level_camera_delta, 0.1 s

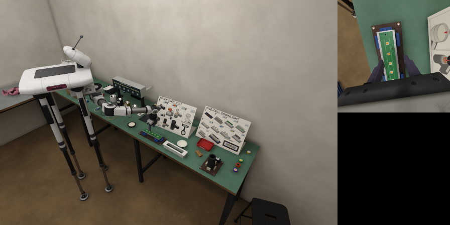R -160 1158 1414, -15 98 9, 52 0 85, 54. Base. Camera 1247, 0 57 82, 100 0 0

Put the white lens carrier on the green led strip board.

R485490549497477495500
